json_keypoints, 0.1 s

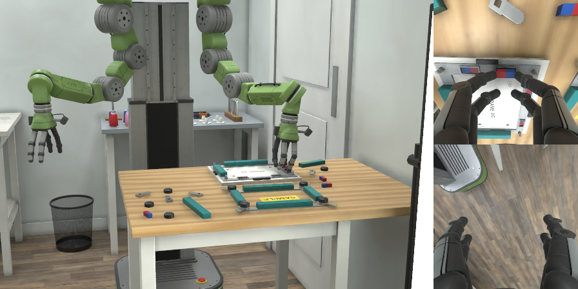R 306 -463 74, 0 0 -100, 92 -38 0, 126, tips 18 -74 147, 18 74 147, -18 74 147, -18 -74 147. L 518 343 40, 0 -12 -99, 100 0 0, 28, tips 19 22 147, 18 -23 147, -18 -17 146, -18 18 146. Base. Camera 2313 -312 509, -95 22 -20, 23 97 0
{"right": {"points": [306.7, -464.0, 193.7, 238.9, -435.4, 74.0, 373.8, -491.5, 73.3], "thumb": [18.4, -73.8, 146.7], "index": [18.4, 73.7, 146.7], "middle": [-18.4, 73.7, 146.7], "ring": [-18.4, -73.7, 146.7]}, "left": {"points": [518.2, 357.8, 158.7, 542.3, 343.1, 39.6, 494.0, 343.1, 39.6], "thumb": [18.6, 21.5, 147.1], "index": [18.4, -22.7, 146.9], "middle": [-18.4, -17.1, 145.6], "ring": [-18.4, 17.9, 145.7]}, "base": [0.0, 0.0, 0.000]}

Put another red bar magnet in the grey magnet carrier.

{"right": {"points": [306.8, -464.2, 193.6, 238.9, -435.6, 74.0, 373.9, -491.6, 73.2], "middle": [-18.4, 73.6, 146.7]}, "left": {"points": [518.4, 358.0, 156.0, 534.7, 343.1, 36.9, 501.5, 343.4, 36.9], "thumb": [18.6, 18.5, 146.1], "index": [18.4, -17.7, 145.9], "middle": [-18.4, -19.1, 145.6], "ring": [-18.4, 18.9, 145.7]}}
